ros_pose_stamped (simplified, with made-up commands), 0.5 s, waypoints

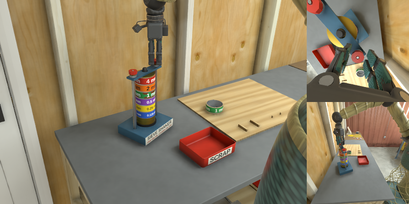R 909 -85 305, 0 0 -100, 87 -49 0, 42. Camera -89 432 718, 78 -40 -48, -46 -89 0
pose: {position: {x: 0.9094, y: -0.0855, z: 0.3055}, orientation: {x: 0.863, y: 0.506, z: -0.002, w: 0.001}}
gripper: {position: 0.0421}

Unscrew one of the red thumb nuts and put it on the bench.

pose: {position: {x: 0.9087, y: -0.0855, z: 0.3048}, orientation: {x: 0.791, y: 0.611, z: -0.002, w: 0.001}}
gripper: {position: 0.0232}
